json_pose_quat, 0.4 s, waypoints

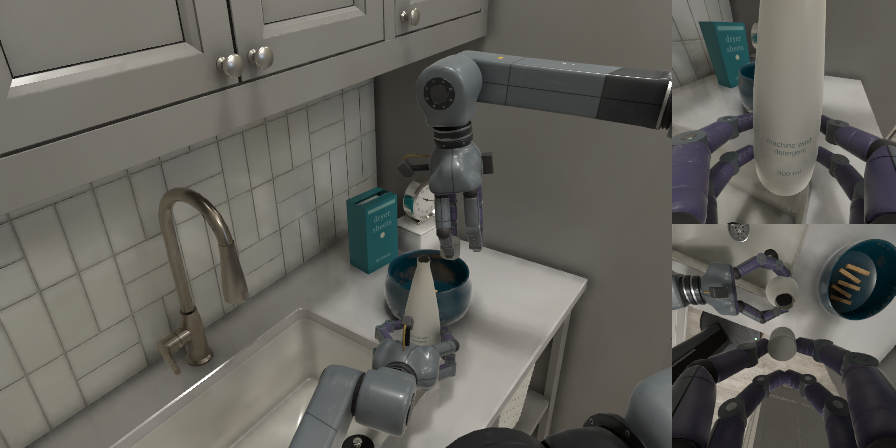R 604 103 1211, -5 -12 -99, 93 -36 0, 26, tips 22 -24 175, 22 21 175, -22 7 175, -22 -6 175. L 624 173 987, 86 -38 -34, -41 -91 -1, 65, tips 22 44 175, 22 -40 175, -22 -44 175, -22 47 176. Camera -150 356 1678, 88 -4 -48, -9 -99 -7
{"right": {"position": [0.604, 0.103, 1.211], "rotation": [0.035, 0.824, 0.563, -0.055], "gripper": 0.026, "thumb": [0.022, -0.024, 0.175], "index": [0.022, 0.021, 0.175], "middle": [-0.022, 0.007, 0.175], "ring": [-0.022, -0.006, 0.175]}, "left": {"position": [0.624, 0.173, 0.987], "rotation": [0.117, 0.800, -0.173, 0.562], "gripper": 0.065, "thumb": [0.022, 0.044, 0.175], "index": [0.022, -0.040, 0.175], "middle": [-0.022, -0.044, 0.175], "ring": [-0.022, 0.047, 0.176]}}

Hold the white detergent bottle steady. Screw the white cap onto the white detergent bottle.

{"right": {"position": [0.607, 0.110, 1.211], "rotation": [0.034, 0.825, 0.562, -0.055], "gripper": 0.011, "thumb": [0.022, -0.005, 0.168], "index": [0.022, -0.007, 0.163], "middle": [-0.022, -0.022, 0.159], "ring": [-0.022, 0.023, 0.159]}, "left": {"position": [0.623, 0.172, 0.989], "rotation": [0.118, 0.800, -0.173, 0.563], "gripper": 0.050, "thumb": [0.022, 0.029, 0.172], "index": [0.022, -0.014, 0.168], "middle": [-0.022, -0.019, 0.170], "ring": [-0.022, 0.019, 0.170]}}
